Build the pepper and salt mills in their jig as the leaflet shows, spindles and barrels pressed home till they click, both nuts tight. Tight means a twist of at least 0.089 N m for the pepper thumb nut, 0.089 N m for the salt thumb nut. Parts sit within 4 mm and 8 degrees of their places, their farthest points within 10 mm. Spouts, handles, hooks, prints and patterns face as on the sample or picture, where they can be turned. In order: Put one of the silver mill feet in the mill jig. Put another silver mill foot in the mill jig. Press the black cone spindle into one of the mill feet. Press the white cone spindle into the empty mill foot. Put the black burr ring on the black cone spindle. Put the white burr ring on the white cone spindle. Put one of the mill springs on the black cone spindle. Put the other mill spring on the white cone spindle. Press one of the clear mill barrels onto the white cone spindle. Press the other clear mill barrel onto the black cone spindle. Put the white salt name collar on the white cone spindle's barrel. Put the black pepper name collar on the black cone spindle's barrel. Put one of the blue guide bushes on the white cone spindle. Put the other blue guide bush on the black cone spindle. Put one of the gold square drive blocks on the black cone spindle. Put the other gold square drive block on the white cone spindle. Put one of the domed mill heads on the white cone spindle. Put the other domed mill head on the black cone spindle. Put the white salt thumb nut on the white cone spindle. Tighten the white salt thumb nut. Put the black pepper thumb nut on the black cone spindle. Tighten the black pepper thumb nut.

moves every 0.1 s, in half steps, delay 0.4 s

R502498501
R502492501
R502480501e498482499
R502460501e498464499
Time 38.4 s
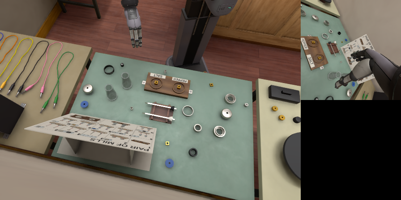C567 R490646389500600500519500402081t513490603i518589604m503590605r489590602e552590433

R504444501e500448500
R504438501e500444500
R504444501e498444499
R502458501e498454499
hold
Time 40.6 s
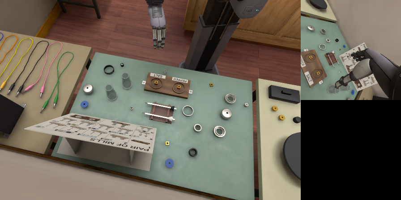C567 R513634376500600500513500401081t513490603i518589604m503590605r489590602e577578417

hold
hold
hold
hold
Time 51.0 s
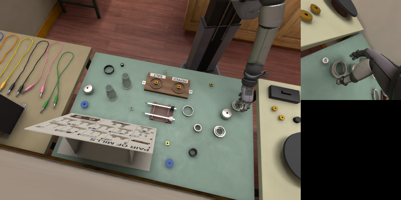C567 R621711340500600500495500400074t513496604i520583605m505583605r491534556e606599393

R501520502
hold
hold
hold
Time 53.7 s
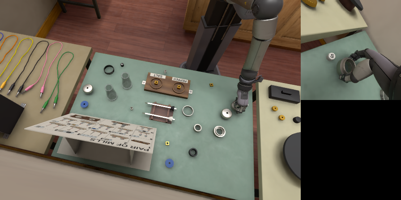C567 R621721340500600500495500400049t513507604i520569605m505570605r491534551e605609388

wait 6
R499472502
R496444507
R480420519
R458412535500502500500e458418542
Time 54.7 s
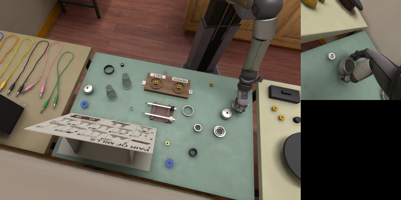C567 R621721340500600500495500400049t513508604i520569605m505570605r492530551e605609388

R426418551500508500500
R400432560500514500500
R379454560500520500500
R367472558500524500500
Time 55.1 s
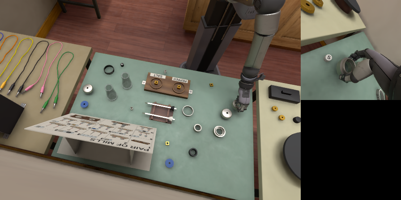C567 R620715341500600500495500400049t513508604i520569605m505570605r492530551e605603390

R363490552500526500500
R360502549500526500500
R357508544500526500500
R356512542500526500500
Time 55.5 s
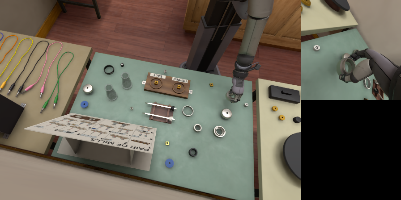C567 R606703349500600500489500401049t513507604i520569605m505570605r492530551e592591397

R356514540502526501500
R358516540501522502500e404518548
R361514537499516502500e406520555
R368512535499510502500e411522561
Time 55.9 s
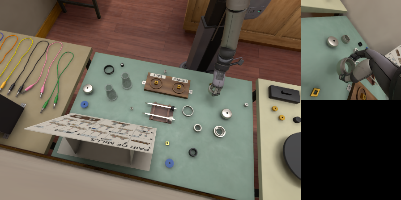C567 R584702356500600500475500403049t513508604i520569605m505570605r492530551e575589403

R390510531
R417506525
R454502515
hold
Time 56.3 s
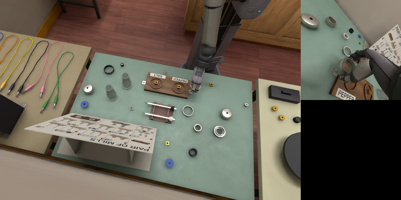C567 R560705362500600500463500407049t513508604i520569605m505570605r492530551e559592410

R495498503
hold
hold
hold
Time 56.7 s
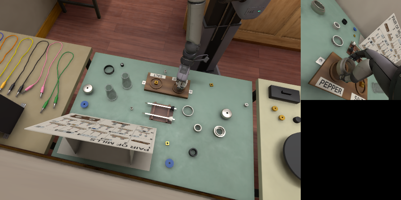C567 R545706366500600500461500408049t513508604i520569605m505570605r492530551e549594418

R502508501
R504518499
R504528499
R502530499
R502530501
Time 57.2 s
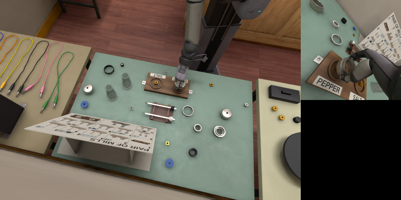C567 R544706367500600500461500408049t513508604i520569605m505570605r492530551e549594418

R502530501
R503528503
R502522501
R502514501
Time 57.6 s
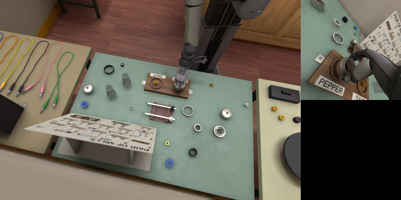C567 R544710366500600500461500408049t513508604i520569605m505570605r492530551e547598416

hold
hold
hold
hold
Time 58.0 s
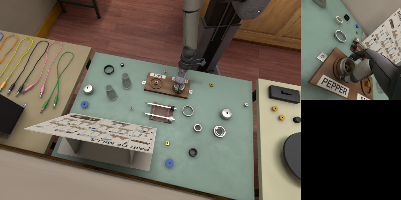C567 R544715367500600500461500408049t513508604i520569605m505570605r492530551e545602415

hold
hold
R504500501
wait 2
R502500501
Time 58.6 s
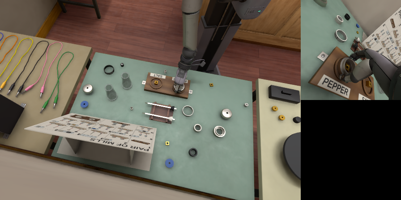C567 R544716366500600500461500408049t513508604i520569605m505570605r492530551e545603414

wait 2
Rt501511499i499494499m500495499
Rt500501500i500499500m500499500
Rt500499500i500502500m500502500
Rt500498500i500503500m500503500
Rt500497500i500504500m500504500
Rt500493500i500508500m500508500r500501501
Rt500490500i500511500m500513500r500502503
Rt500493500m500513500
Rm500505500r500502503
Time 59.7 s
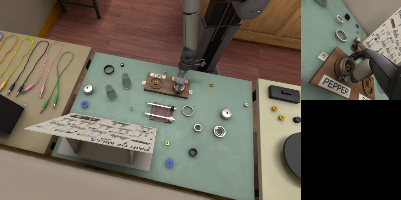C567 R544716367500600500461500408054t512505604i520571605m505572605r492530551e545603414

Rm500499500r500502502
hold
hold
R502472501
